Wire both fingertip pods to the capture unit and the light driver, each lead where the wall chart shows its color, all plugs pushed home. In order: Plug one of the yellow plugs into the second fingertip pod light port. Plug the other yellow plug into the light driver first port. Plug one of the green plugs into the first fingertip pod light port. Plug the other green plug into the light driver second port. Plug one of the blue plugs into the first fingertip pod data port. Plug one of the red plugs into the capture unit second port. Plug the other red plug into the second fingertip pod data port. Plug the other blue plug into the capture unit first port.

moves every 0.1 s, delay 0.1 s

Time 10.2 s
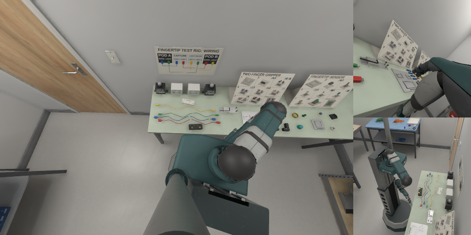C569 R594727303533588534568452556096t515488623i521606624m504606625e605631308

hold
Rm500498500
Ri498500500m500481499
Ri496500500m500456485
Ri495500500m501445462
Rm502458456
Ri498500500m502482468
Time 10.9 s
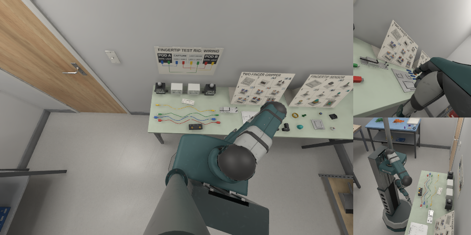C569 R594727303533588534568452556073t515488623i516605624m505548592e605631308

hold
Rm500499493
Rt500501500i499499500
R503499505500499500500t500511501i499489501
R508499513500498499500t500514501m500500499
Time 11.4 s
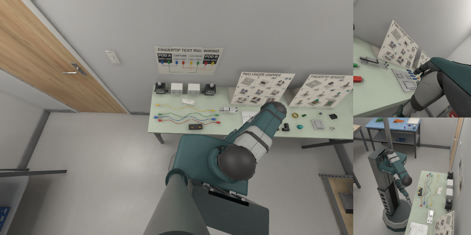C569 R594727304533588534568453556066t515491624i515601625m506543575e605630308

R507495525500493496500t500515501i500486501
R501491537500488492500t500513500i500487500
R492486546501482488500t500513500i500487500
R482484552501479486500t500513500i500489500
R472482553501477486500t500512500i500488500
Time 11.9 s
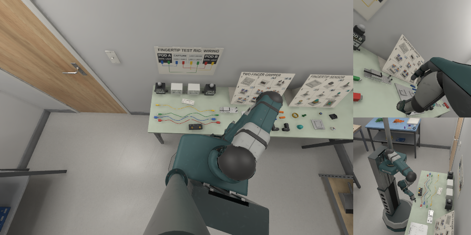C569 R593721324538582543544443570034t515513624i515581625m506544575e594622320

R465481551500477486500t500510500i500489500
R458481546500477487500t500507500i500495500
R453481541500478488500t500502500i500496500
R448481534499478488500t500499500i500499500
R444481528498478488500t501505499i501492499m500500499
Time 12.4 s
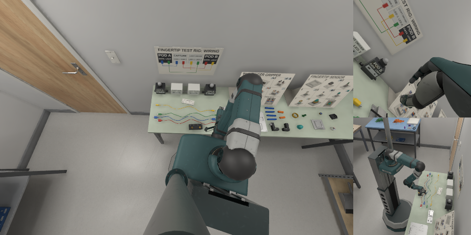C569 R571711347536573558498439579020t515522624i515571625m506543575e568610334

R442482524497478489500t500500499i500499500
R440482522496479489500t500507499i500493499m500500499
R440482522496479489500t499499500i499502500m500500501
R440482522496480490500m500500501
R439483520495481490500t500498501
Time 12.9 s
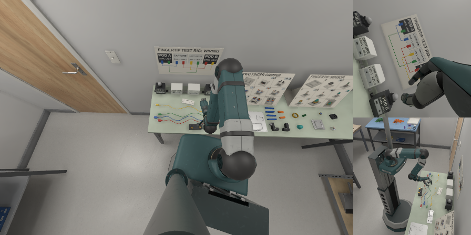C569 R540701360528571565457449574016t515525624i515568625m506543574e540593336

R438483517494481490500
R437483513493481489500
R437483509493481489500
R441485505494482490500
R447487502494485491500
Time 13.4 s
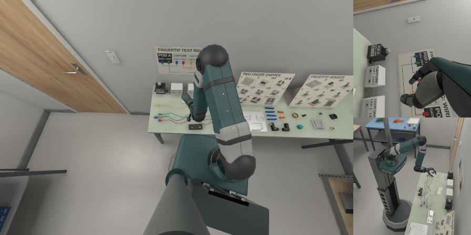C569 R508693367520573565425468558017t515524625i515569625m506543574e519573325

R458489500495488493500
R469492499496491495500
R481496498498495497500
hold
hold
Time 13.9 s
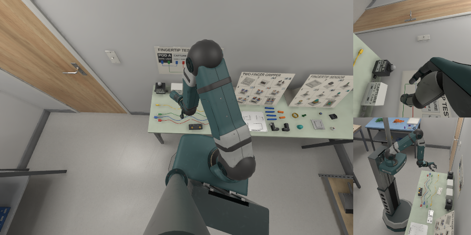C569 R494689367517575564415478548017t515524625i515569625m506543574e513565319

R499499500500500500500
hold
hold
B503500495
B510500483
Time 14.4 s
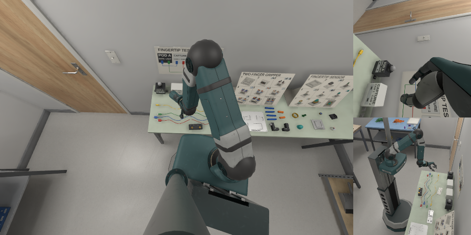C569 R494689367517575564415478548017t515524625i515569625m506543574e513565319

B519499466
R502501503 B527499450
R503501503 B533498440
B537498433
B538498431
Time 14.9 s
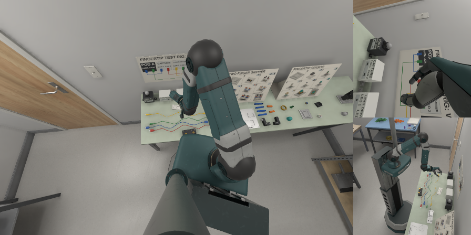C569 R495689367518575564415479548017t515524625i515569625m506543574e513565318

B536498434
B532498442
B526499454
B517499470
R499499498500500500500 B507500485
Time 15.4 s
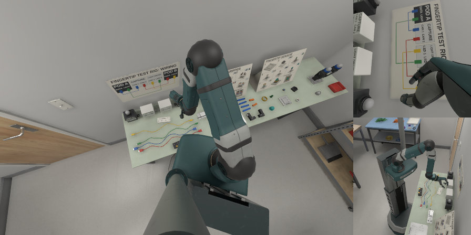C569 R494690366517575564415478548017t515524625i515569625m506543574e513565318

B494500490
R498499497 B479500481
R500499498 B463501465
B451502452
B445502446
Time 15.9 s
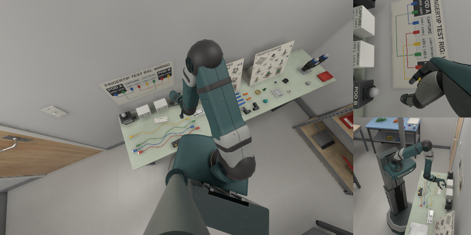C569 R494689367517575564415479548017t515524625i515569625m506543574e513565318

R500500499 B445502447
B450502452
B462501462
B476501477
hold
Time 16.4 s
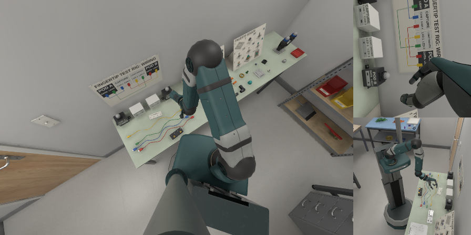C569 R494689367517575564415478548017t515524625i515569625m506543574e513565320

R500501502
hold
hold
hold
hold
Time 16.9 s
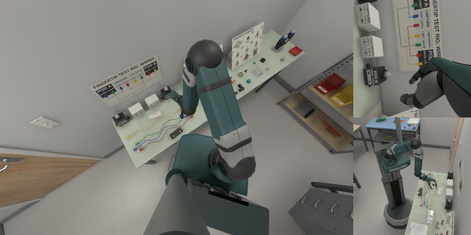C569 R494689367517575564415478548017t515524625i515569625m506543574e513565319

R500500501
hold
hold
hold
R500501500
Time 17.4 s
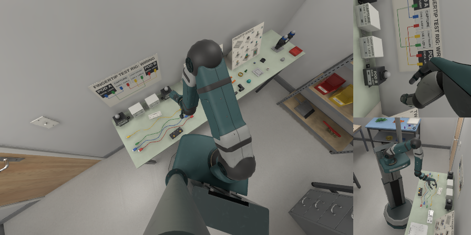C569 R494689367517575564415478548017t515524625i515569625m506543574e513565319

R500505500e500505500
R500511500e500511500
R500517500e500517500
R500522500e500522501
R500527500e499527503
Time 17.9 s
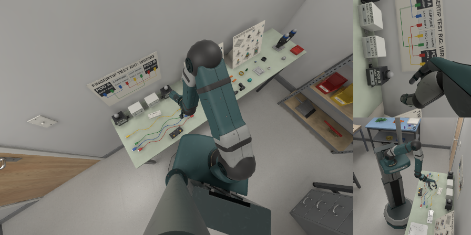C569 R494690367517575564415478548017t515524625i515569625m506543574e513566319

R500525500e499525502
R500521500e500521500
R501520500e500520499
R501520499e500521499
R500522500e500522500
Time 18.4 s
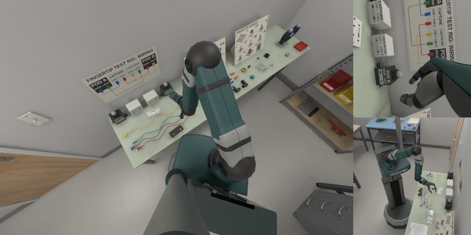C569 R494691367517575564415478548017t515524625i515569625m506543574e513567319

R500522500e500522500
R500522500e500522500
R500521500e500522500
R500521500e500521500
R500520500e500520500
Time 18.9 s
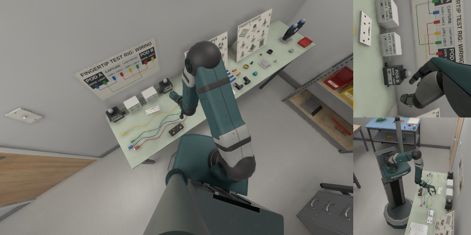C569 R494691367517575564415478548017t515524625i515569625m506543574e513567319

R500519500e500519500
R500517500e500517499
R500513500e502513496
hold
hold
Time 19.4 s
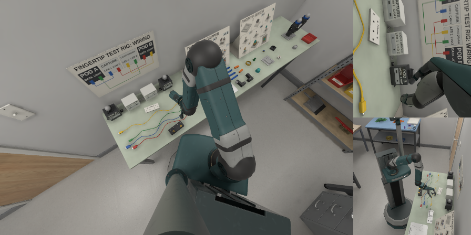C569 R494689367517575564415478548017t515524625i515569625m506543574e513565318

hold
hold
hold
R502502499501502504500
R505503500502505508500
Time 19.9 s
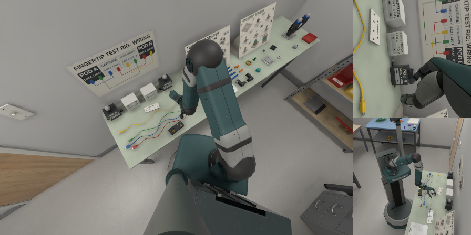C569 R494689367516575564416477549017t515524625i515569625m506543574e513566319

R509506501500508512500
R513508502497511514500
R514510503489513514500
R514512504482514512500
R513513505477513508500
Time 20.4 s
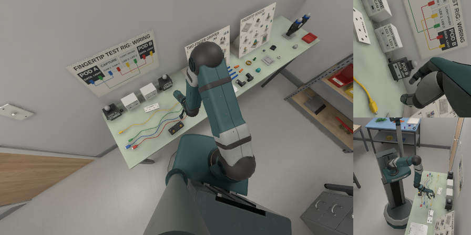C569 R500694368510586550435468569017t515524625i515569625m506543574e517568322

R511513505475512504500
R509513505476510501500
R507514504479508500500
R505515504485506499500
R504515502491504499500
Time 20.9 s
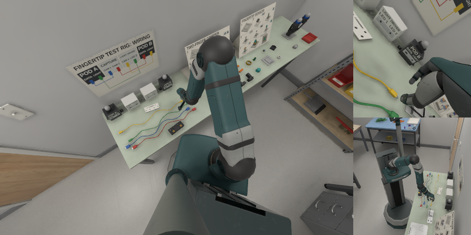C569 R504703368513599512450496586017t515524625i515569625m506543574e521565322

R502510501495502500500
hold
hold
hold
R499508502501499500500t500504499i500498500
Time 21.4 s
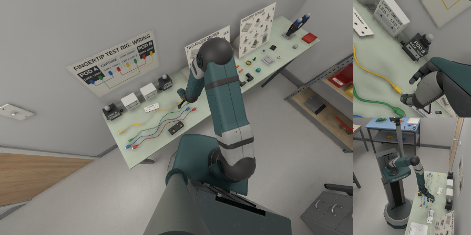C569 R505705368513599507451500587017t515524625i515569625m506543574e521567323

R497517504501498499500t501512497i502491498m500500498
R496525505t500504499i500497499m500500499
R496527505501499499500t501511498i501490498m500500498
R498523503501499500500t500498501i500501501m500500501
R499516501t500507499i501493499m500500499
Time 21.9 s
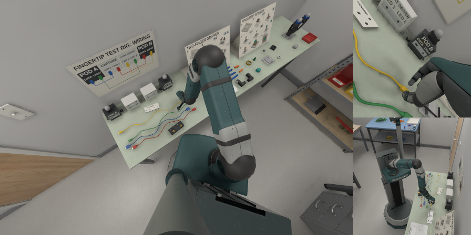C569 R503717371514599508449500586003t516534623i516561624m506543573e519578327

R500508500t499493502i499505502m500500502
hold
Rt499492502i498507502
Rt500494501i499506501
Rt500504501i500497501
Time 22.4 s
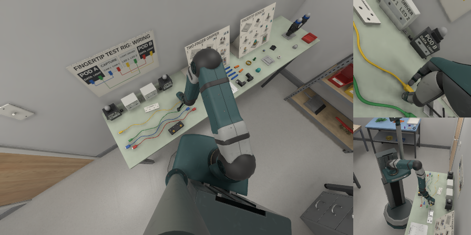C569 R503719371514599509449499586010t515529624i515565625m506543575e519580328

Rt500505500i500495500
Rt500506500i500494500
Rt500507499i501491499
hold
Rt500503500i501492499
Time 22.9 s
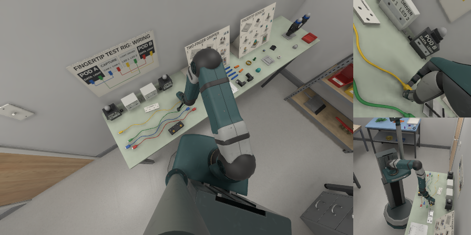C569 R503718371514599509449499586002t515535625i515560626m506543575e519580328

R501502499t501503499i501494498m500500499
Rt501505498i501492497m500500497
R501502499499499499500t501506498
R500502499500496497500t501508498i501492498m500500497
R500502499502493495500m500500497
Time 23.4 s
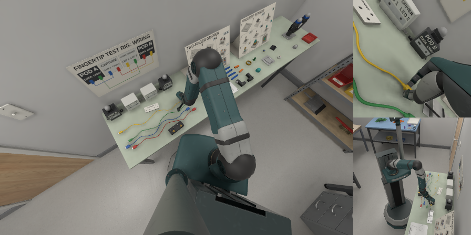C569 R503719371515598510447500585001t515535624i516558626m506543572e519580328

R500503498504490494500
R499504497505488492500m500500497
R499504497507485490500
R499505496509483489500
R500505496510483489500m500501498
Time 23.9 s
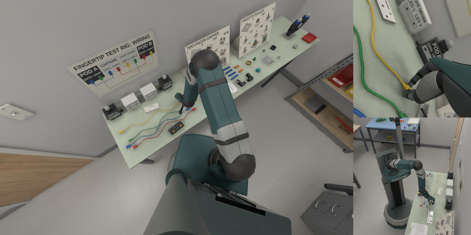C569 R503719371525593527428499570001t515534625i516558626m506544568e517581328

R500505496510485489500
R500505496510487491500
R500505496509489492500
R500505497507492494500
R500504497505494496500
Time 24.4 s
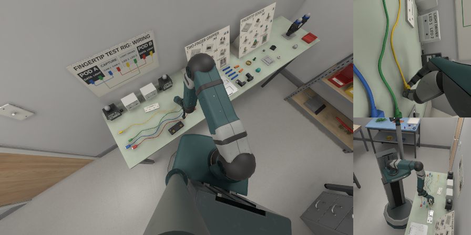C569 R503719371530582549415500553002t515535625i516558626m506545567e515586329

hold
R500504499500499499500
hold
hold
Rt501514496i502487496m500499500
R501502499t502523491i504479491
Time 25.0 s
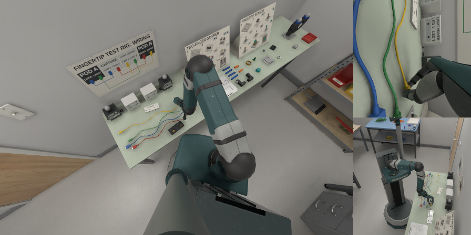C569 R503719371530580552414500550002t515535625i516558626m506545567e514587329

R501495499499499499500t503528488i505473488m500500498
R500486500499498498500i505473487m500500497
R498474503499495494500
R495466505498490489500t503520493i503479492m500501498
R493468508498485484500t503516494i502482493m500501498
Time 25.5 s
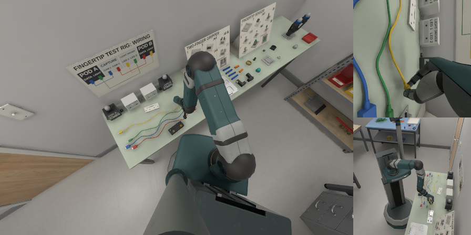C569 R502711371533578553411506546000t514536624i517558626m506544564e515576325

R491475511497481480500t503514495i501485494
R490483513497479479500t503513496i499486495
R490489513497478480500t504515495i502485494
R490494513497478481500t504518494i503483493
R489498514496477481500t504521493i504480492
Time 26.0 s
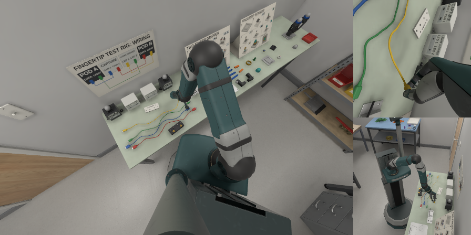C569 R498701378537568563409540511001t515535624i516558626m506545562e514567320

R488502515496476482500t504523491i504478491
R488505517496476483500t504525490i503475489
R487509519496476484500t505527489i503472487
R486513520495476485500i506473487
R486518520496479487500
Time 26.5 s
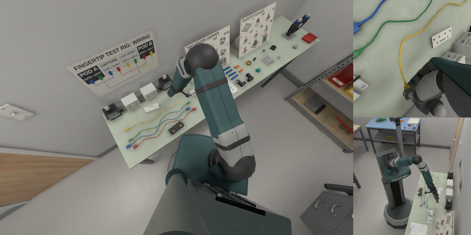C569 R491703387528562573431566470000t515536624i516558626m506545562e511573322

R486521520497483491500
R489519516498490495500
R492514511499495498500
R496507505t503524490i504476490
R498502501t502516494i503484494
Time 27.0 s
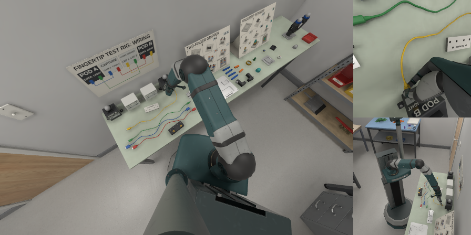C569 R485712395519563576448572454000t516536625i516557626m506545562e508585326

Rt502513496i502487496
Ri501486495
hold
hold
R500499502502499500500
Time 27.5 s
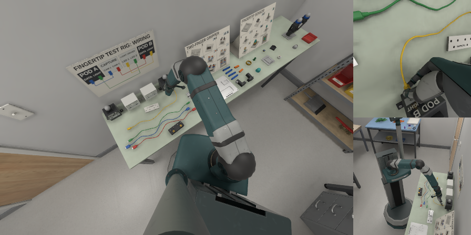C569 R484712396519562576448572454001t516536625i516558626m506545562e508585326

R499498505503498500500
R498498505502498500500
R497499505
R498500504500499499500
R498500504499498499500
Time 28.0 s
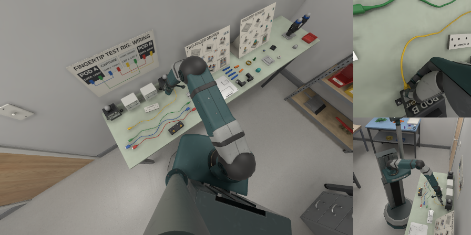C569 R483712398517561578449573454001t516536625i517558626m506545562e508586326

R498499504498497498500t502517494i502483494
R498499504497496497500t502519493i503481493
R498499504498497498500t502521492i503478491
Rt501523490i503476489
Rt501526489i501473487
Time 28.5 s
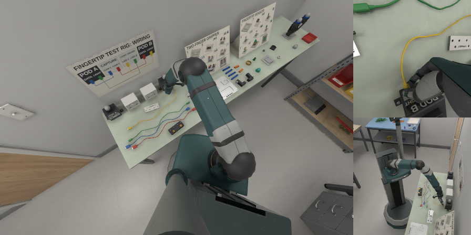C569 R483711399516563576454573449000t518536625i520558627m506545562e508587326

Rt501527488i501472486
Ri503472487
Rt502526489
R498499503500499500500
R497499504499497498500
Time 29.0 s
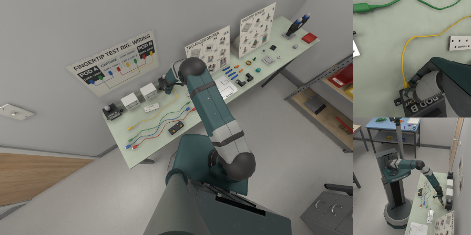C569 R483712399516563576454573449000t517537624i517558626m506545562e508587327

R496499506498496498500
R496498508498497498500
R496498509
R495499508t498525489
R494499507
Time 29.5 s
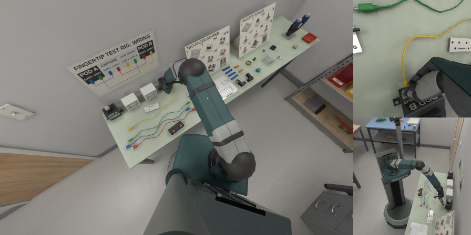C569 R482711400515565574459573445000t521538624i517558626m506545562e507588327

R495500507
R496502507
R498501507t495524489
hold
R498499506
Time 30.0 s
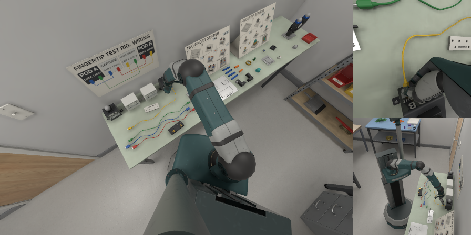C569 R481712401515565575459573445000t521538624i516559626m506545562e507589327

hold
Rt494523490i505471486
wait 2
R498498505
R498497505t494523490i506470486
R496497505
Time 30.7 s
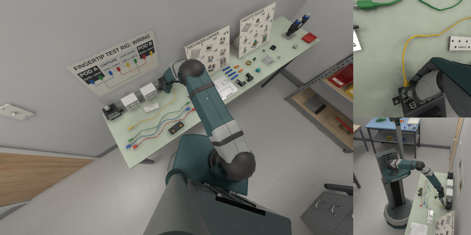C569 R481711401515565575459573445000t520538624i516559626m506545562e507589327

R494498505
R494499506t493523490
R494500507
R496500507
R497500508t498525489i505471486
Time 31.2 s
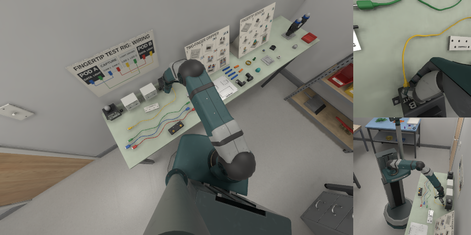C569 R481712401515565574459572445000t520538624i516558626m506545562e507590327

R496499508
R495498508
hold
hold
hold
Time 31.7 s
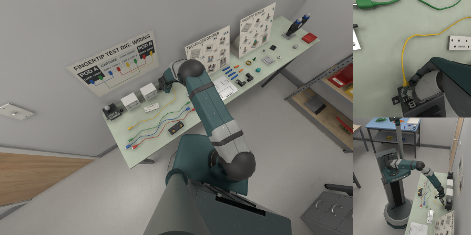C569 R481711401515565574459572445000t522538624i517559626m506545562e507590327

R498499502504503503500
R500500498507507506500
R501501496507509507500
R501501495506508507500
R501501496504505504500
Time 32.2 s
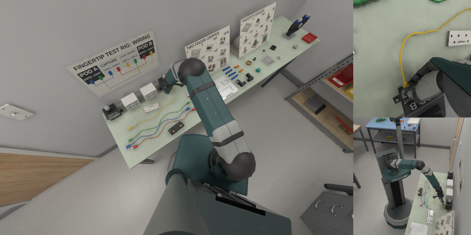C569 R482712400518560578447573456000t519537624i517558626m506545562e508587326

hold
hold
R500499499498498498500t501520492i503478491
R498498498497496497500t500507498i500492498
R495494493498498499500t500499500i501501500
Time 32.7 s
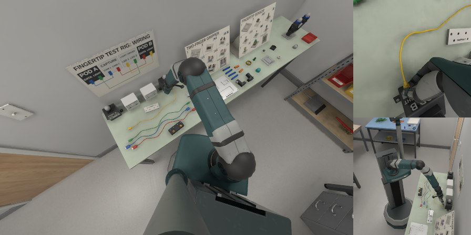C569 R481712399517560578448573455000t518536625i516559626m506545562e507587326

R490489485501502503500t500497500i501503500
R483486474503508508500t500496500i501505500
R477485468505513514500t498488500i499512500m500499505
R474486466505517519500i499510499m500499504
R473487466503519522500t498493500i499506499m500499508
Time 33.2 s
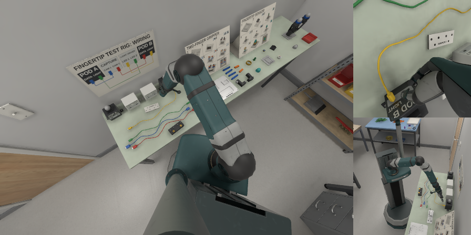C569 R472705386520559578428563470015t517527625i516568626m506544566e503577319

R472488467501519523500t498497500m500499507
R473489467499519524500m500500506
R474490468497518525500m500500503
R474491470495517525500m500500502
R475492471493517525500
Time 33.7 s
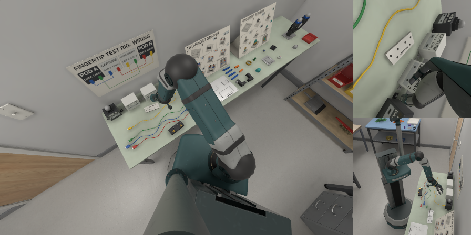C569 R458699369517570570403525499018t515524625i516570625m506543573e496570311

R476492471491516525500
R476492471490515524500
R476492472489515524500
R477493472487514524500
R477493472485514523500
